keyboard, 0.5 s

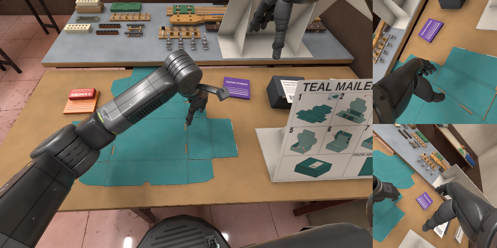R 188 231 405, 0 100 0, -21 0 98, 96, tips 15 -12 123, 21 106 124, 4 106 125, -13 107 122, -28 104 102. L 37 481 369, -11 97 -20, -48 -24 -84, 70, tips 15 -4 125, 21 -89 125, 4 -89 125, -12 -89 122, -28 -91 109. Base. Head -12 50. Camera 1317, 1 82 57, 100 -2 0

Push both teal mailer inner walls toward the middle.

L> d49 f32 w9 e1
